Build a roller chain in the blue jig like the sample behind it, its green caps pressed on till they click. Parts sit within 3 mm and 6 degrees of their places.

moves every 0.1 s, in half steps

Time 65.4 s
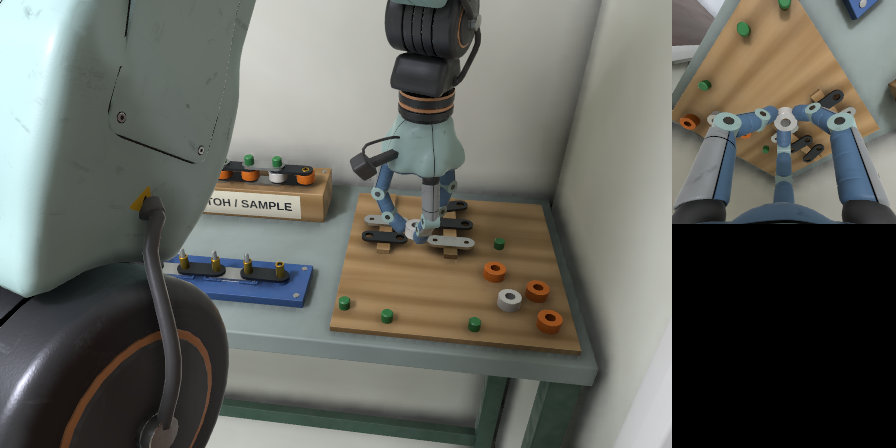C535 R523601396501600500488500599020t500484646i516510646m483509646e493476347

R402490502499510503500
R402492502499510503500
R401494500501510502500
R401496500500510500500
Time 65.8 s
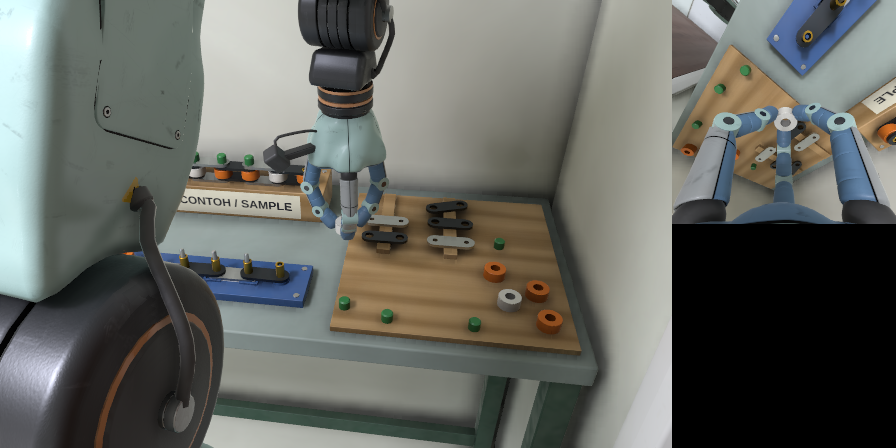C535 R501600397501600501495499600020t500484646i516510646m483509646e483471344

R401496500498510501500
R401498500499510503500
R402498502501510502500
R402500502501510502500
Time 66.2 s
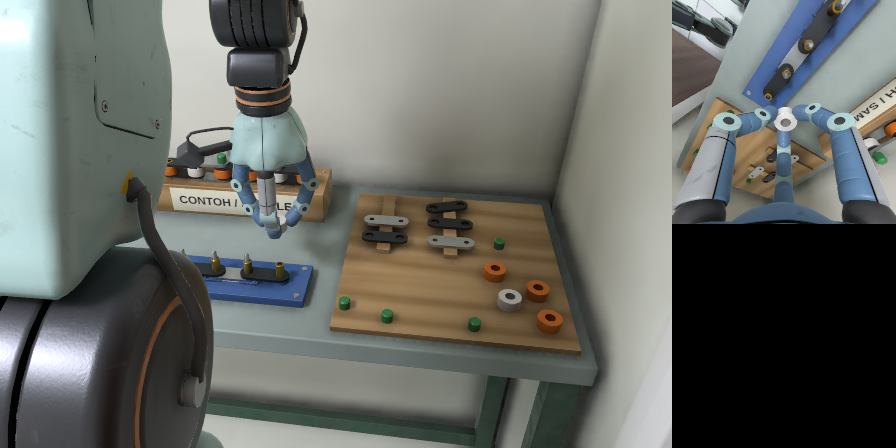C535 R479599397501600500503500600020t500484646i516510646m483509646e474470343

R401502500501510502500
R401504500499510503500
R401504500499508503500
R402506502500508500500
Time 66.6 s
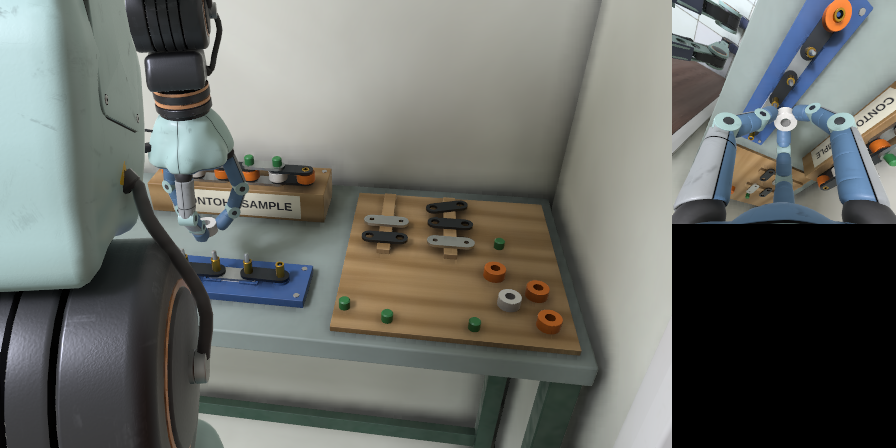C535 R457600397500600500510500600020t500484646i516510646m483509646e466470343

R406510502500510500500
R417514501501510502500
R444516500
R471514501
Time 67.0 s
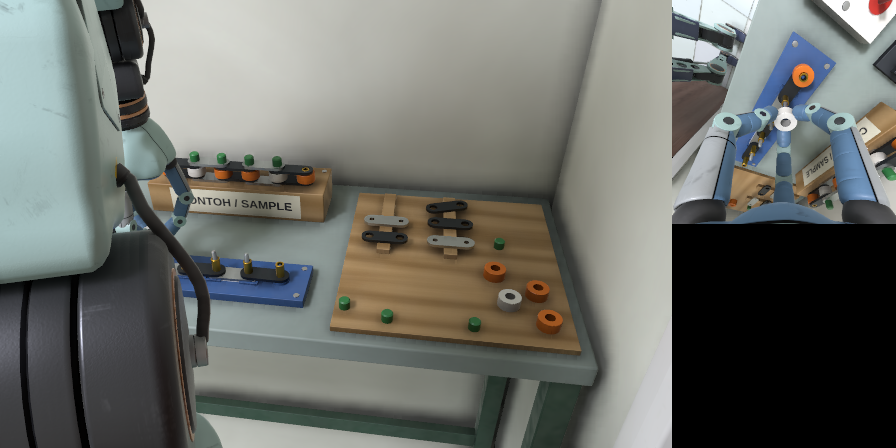C535 R442603398501600501515499599020t500484646i516510646m483509646e459472346

R488508499
hold
hold
hold
R502508499500502500500
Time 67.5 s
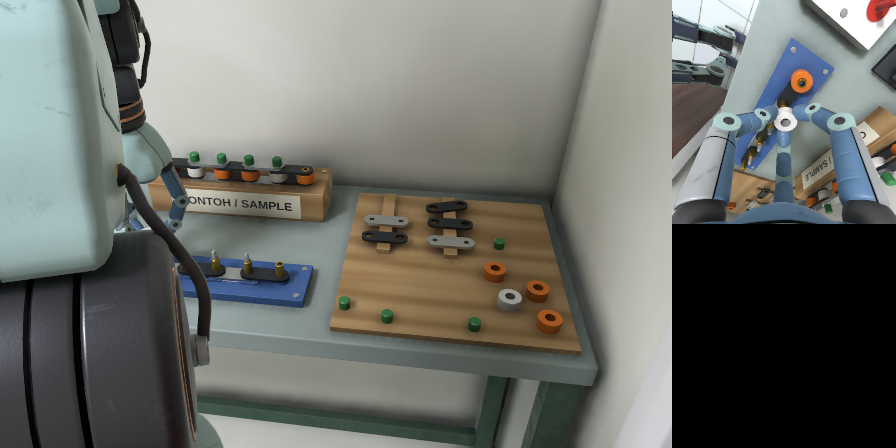C535 R441604398500600501515499599020t500484646i516510646m483509646e458473347

R501516497
R501518497
R500516500
R500514500
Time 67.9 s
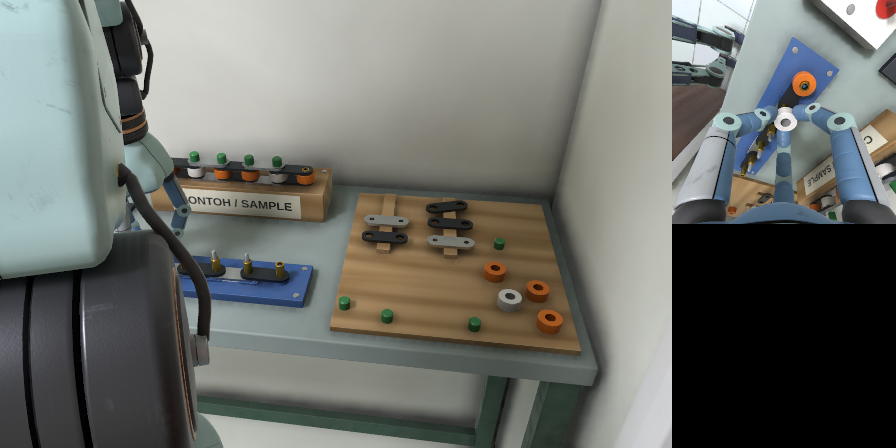C535 R441607397500600500516500599020t500484646i516510646m483509646e457474349

R500510500
R500506500
hold
hold
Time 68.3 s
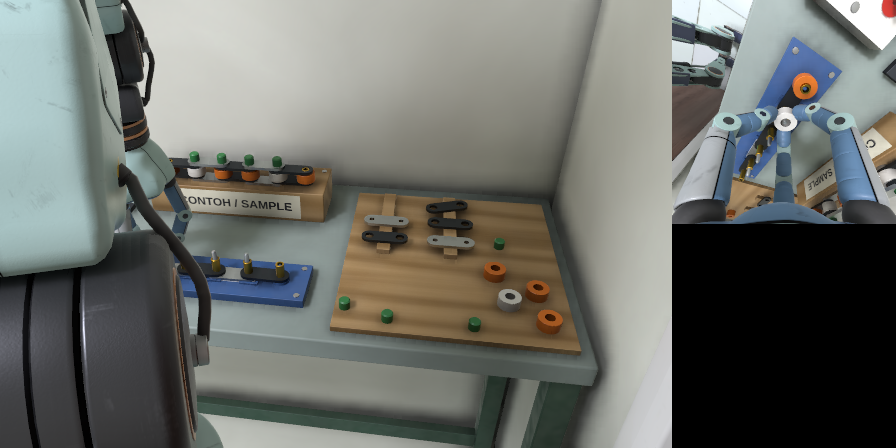C535 R441609397500600501516499599020t500484646i516510646m483509646e457475350

hold
R500510500
R500518500
R500518500
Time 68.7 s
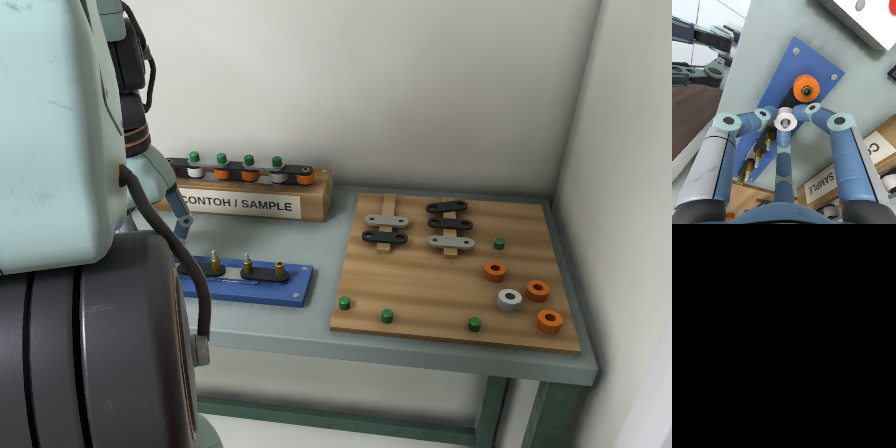C535 R441611397500600500516500599020t500484646i516510646m483509646e457476351

R500512500t500507497i490494495m509495496
R500506500t500502499i496498499m503498499
Rt500499500i501501500m499501500
Rt500497500i503502500m497502500
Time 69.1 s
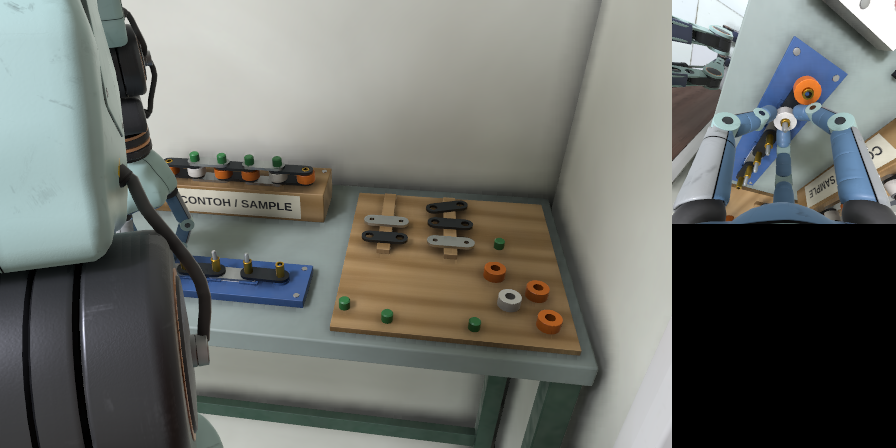C535 R441612397500600501516499599023t500482646i517511647m482510646e456477353

Rt500496500i504502500m496502500
Rm497502500
Rm500501500
Ri502501500m501500500
R500498500t500495500i504502500m499501500
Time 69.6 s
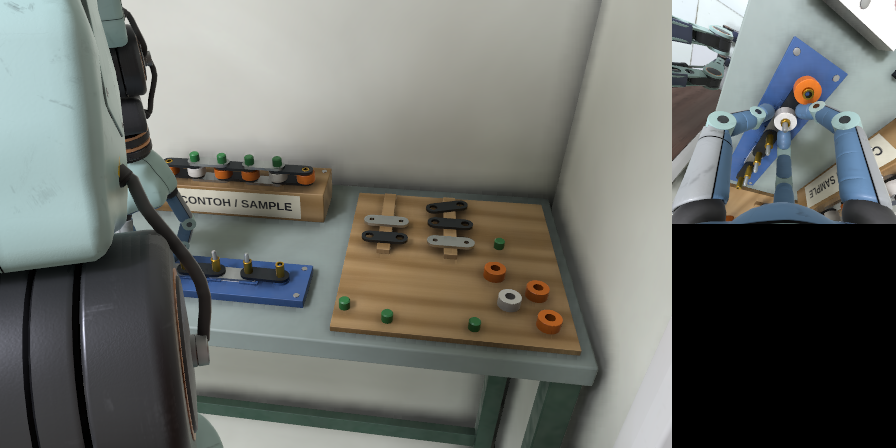C535 R441612397500600501516499599030t500478646i521512646m480512646e456477353

R500482500i504502500m498501500
R506464499i502501500m497501500
R533458498t500498500m498501500
R566462497498502501500
